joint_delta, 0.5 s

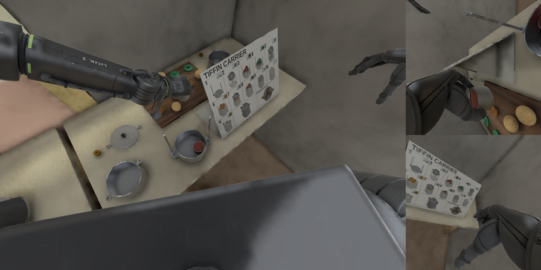R joints -66 63 94 126 91 -81 9, 322 -467 336, 0 0 -100, 100 0 0, 81, tips 13 -11 103, 18 89 104, 3 90 105, -11 90 102, -24 88 86. L joints 112 22 -135 112 11 -23 53, 525 -7 183, 63 1 -77, -2 100 -1, 29, tips 13 -10 105, 13 -67 105, 5 -37 54, -9 -35 48, -18 -34 44. Torso joints 762. Base. Camera 115 -13 612, 45 -8 -89, -17 -98 0

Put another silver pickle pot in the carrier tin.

R499502499499499501501500 L519473544749581134608486t501492499i501508499m500500500r500500500l501501500
